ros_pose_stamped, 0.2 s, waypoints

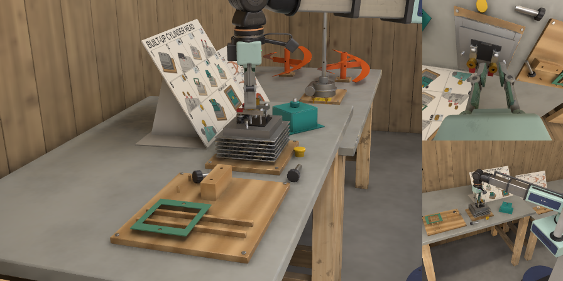R 565 470 129, 0 0 -100, -28 96 0, 25. Base. Camera 209 1633 446, 34 -88 -32, -94 -35 -4
pose: {position: {x: 0.5651, y: 0.4702, z: 0.1294}, orientation: {x: -0.141, y: 0.990, z: -0.001, w: 0.000}}
gripper: {position: 0.0251}
base: {forward: 0.0000, left: 0.0000, turn_left: 0.000}

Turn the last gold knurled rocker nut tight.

pose: {position: {x: 0.5651, y: 0.4701, z: 0.1295}, orientation: {x: -0.464, y: 0.886, z: 0.000, w: 0.001}}
base: {forward: 0.0000, left: -0.0002, turn_left: 0.000}
